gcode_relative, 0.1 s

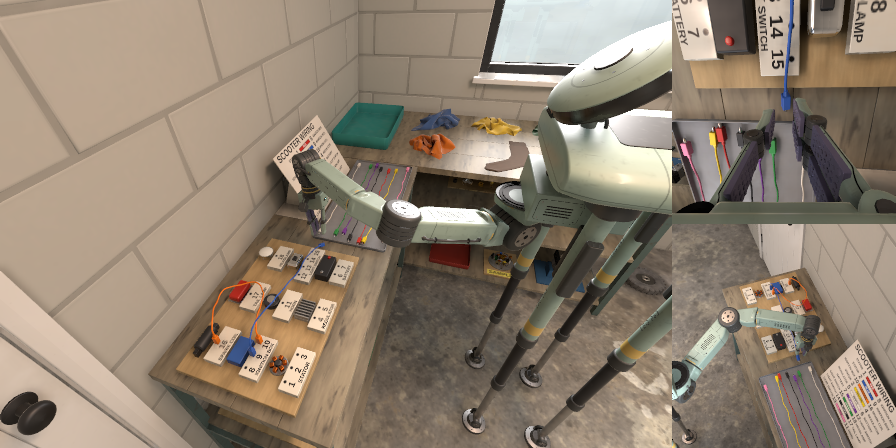R 807 46 86, -12 10 -99, 99 -4 -13, 20. Base. Camera 439 808 812, 28 -71 -64, -94 -33 -5

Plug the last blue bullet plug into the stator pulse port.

G91 G1 X0.0 Y0.0 Z-3.2 A0.8 B-0.2 C0.0 S20.2
